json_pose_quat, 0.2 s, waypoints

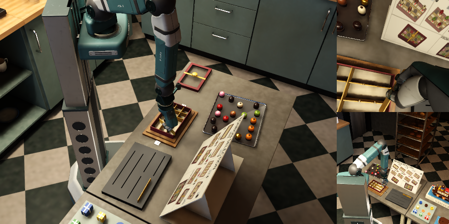R 304 -213 88, -25 49 -83, 41 -73 -55, 0, tips 17 50 121, 20 39 69, 5 49 120. Base. Camera 228 -1265 1231, 6 70 -71, 100 -6 2
{"arm": {"position": [0.304, -0.213, 0.088], "rotation": [0.281, -0.928, -0.237, 0.062], "gripper": 0.000, "thumb": [0.017, 0.050, 0.121], "index": [0.020, 0.039, 0.069], "middle": [0.005, 0.049, 0.120]}, "base": [0.000, 0.000, 0.000]}

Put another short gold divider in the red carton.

{"arm": {"position": [0.314, -0.153, 0.086], "rotation": [0.248, -0.860, -0.430, 0.121], "thumb": [0.010, 0.058, 0.117], "index": [0.020, 0.037, 0.069], "middle": [0.005, 0.049, 0.121]}}
